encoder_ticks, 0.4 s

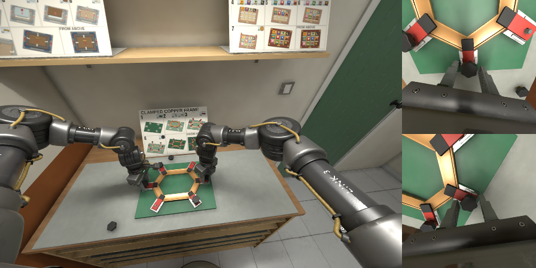R joints 85 -7 -110 69 -70 2 117, 523 22 65, 0 0 -100, 77 -63 0, 43. L joints 93 43 -123 110 -60 -8 -120, 456 322 65, 0 0 -100, -100 7 0, 44. Torso joints 844. Base. Camera 134 9 689, 76 8 -65, 10 -99 0
3016,1967,800,2836,1249,2071,3378,43,3109,2540,649,3301,1363,1958,680,44,844,0,0,2048

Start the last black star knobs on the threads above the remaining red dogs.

3025,1970,809,2848,1239,2073,3389,43,3121,2545,651,3313,1353,1964,686,44,845,0,0,2048
